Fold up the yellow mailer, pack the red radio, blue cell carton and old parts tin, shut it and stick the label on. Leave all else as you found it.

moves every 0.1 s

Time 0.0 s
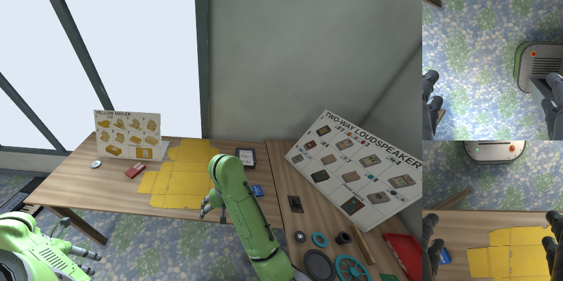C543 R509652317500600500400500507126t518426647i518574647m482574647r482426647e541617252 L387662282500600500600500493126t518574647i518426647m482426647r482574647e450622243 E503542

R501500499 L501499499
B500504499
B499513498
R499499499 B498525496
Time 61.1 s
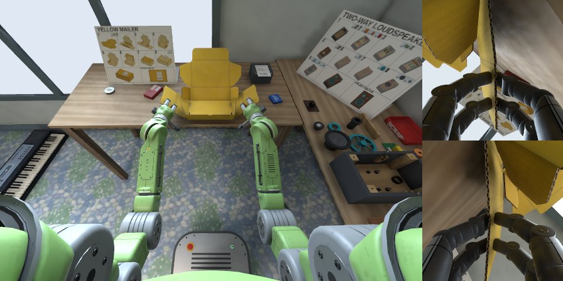C556 R546641398499535594428435523000t518496646i518508645m482505644r482493646e547639265 L448641397499535594428565475000t518505646i518494645m482494644r482506645e448635263 E500555

hold
Rt500526483i500466477m500470480r500532480 Lt500475483i500534475m500532479r500467479
Rt500509495i500487494m500489495r500512495 Lt500491496i500513494m500512495r500488495
Rt500499500i500500501m500500501r500499500 Lt500501500i500500501m500500501r500500501
Rt500499500i500501500m500501500 Lt500501500i500499500m500499500r500501500
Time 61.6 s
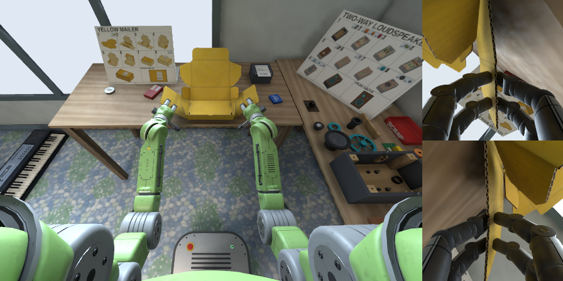C556 R546641398499535594428435524000t518493647i518509646m482506644r482491647e547639265 L448641397499535593428565474000t518508647i518492647m482493645r482509647e448635263 E500555

Rt500499500i500502500m500502500r500499499 Lt500501499i500499499m500498499r500501499
Rt500499499i500502499m500502499r500499499 Lt500501499i500498499m500498499r500501499
Rt500494499i500506499m500506500r500495499 Lt500505499i500495499m500494500r500505499
Rt500486499i500512500m500516501r500488500 Lt500513500i500488500m500486501r500512500
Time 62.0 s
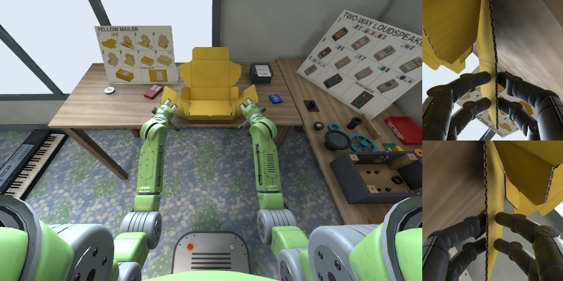C556 R546641398499536593427435524008t518489646i518512645m482510644r482488646e547639265 L448641397499536593428565474007t518512646i518489645m482489645r482512646e448635263 E500555

Rt500481500i500517501m500522502r500484501 Lt500515501i500486501m500484502r500514501
Rt500482500i500518501m500521502r500483501 Lt500510501m500489502r500510501
Rt500489501i500512501m500512502 Lm500495501
Rm500504501 L500499499r500502500
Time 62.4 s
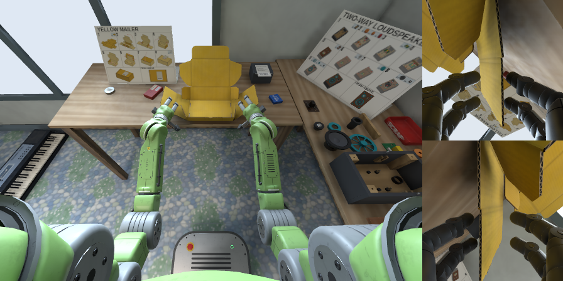C556 R546641398499536593427435524045t518469646i518530646m482531646r482471647e547639265 L448641397499536593428565474031t518524647i518477646m482477647r482523647e448635263 E500555

Ri500502500
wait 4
R500498497 L500499498
R500496494 L500498496
R500492489 L500494492
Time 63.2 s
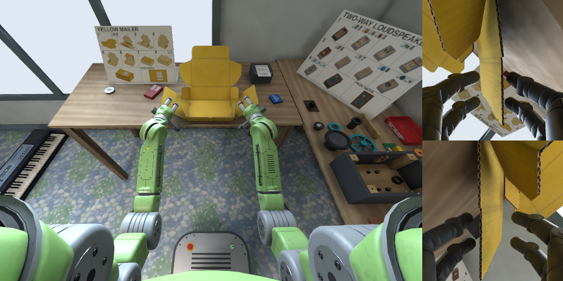C556 R546641397499536593427436524047t518469647i518531646m482531647r482469647e547639264 L448641397499536593428565474032t518524647i518476646m482477647r482524646e448635263 E500555

R500488484 L501491487
R498484482496497498500 L502487483499499499500
R494480483492494495500 L503485482497499496500
R490478487486491491500e499490520 L508480485492497491500
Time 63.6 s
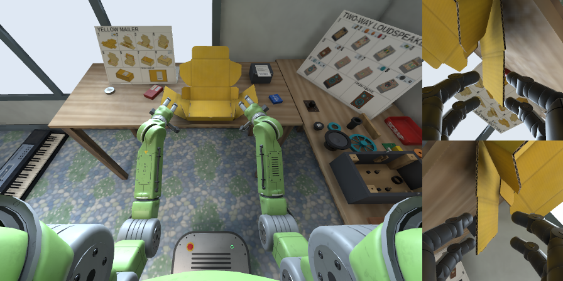C556 R544634390497541591424439524047t518469647i518531646m482531647r482469647e547638262 L448636390499538593430566472032t518524647i518476646m482477647r482524646e449635259 E500555

R486479490480487488500e498484537 L513478488487494487500
R486484492476485486500e498476543 L518482485484493485500e503486516
R487491492475484485500 L521488479484493485500
R487496490475483484500 L523494473485494485500
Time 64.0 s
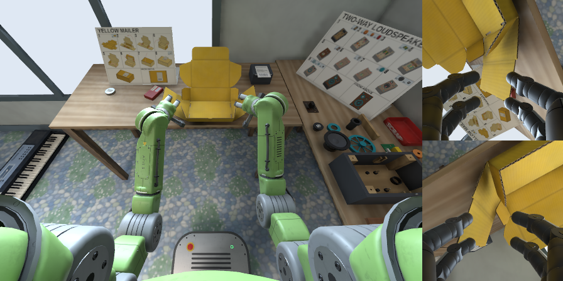C556 R539630386491565575411460524047t518469647i518531646m482531647r482469647e546631277 L454631384500554584446571454032t518524647i518476647m482476647r482524646e450630262 E500555

R488497489475483484500 L525499468486494486500
R488498489475484485500 L526501466486494487500
R488498491476485486500 L526502466486495487500
R490499493480487488500 L526503466487495487500
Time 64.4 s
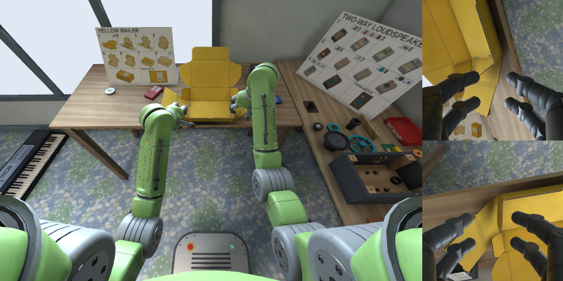C556 R533631381495591540401491508047t518469647i518531646m482531647r482469647e542616292 L467631368507571570468568434032t518524647i518476647m482476647r482524646e451626259 E500555

R493499494485490491500 L526504466487495487500
R496499496492495495500 L526503466486495486500
L526503466486495486500
L525504466487495487500
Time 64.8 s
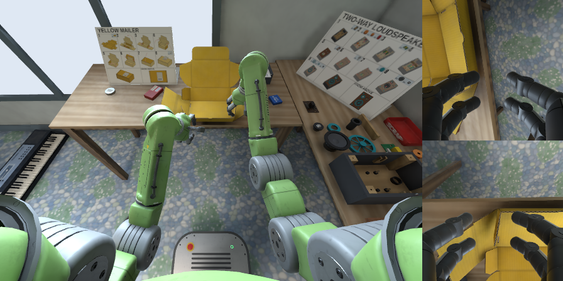C556 R531631379500596527400500499047t518469647i518531646m482531647r482469647e540610296 L476633355516580558484559421032t518524647i518476647m482476647r482524646e451622254 E500555

R500499499 L524503468487495488500
L521503473489496490500e500496495
L515503480492497492500e500500497
L508502489495499495500
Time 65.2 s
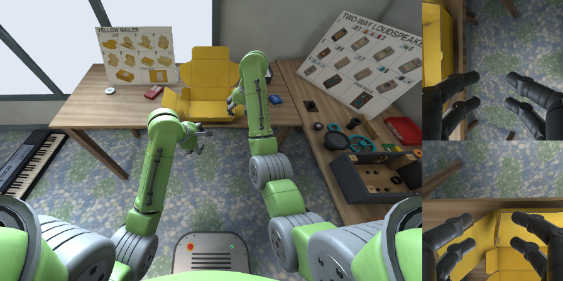C556 R531630379500596527400500499047t518469647i518531646m482531647r482469647e540609296 L487634341526586544500546411032t518524647i518476646m482476647r482524646e451620250 E500555

L503500496
hold
hold
hold
B506500500
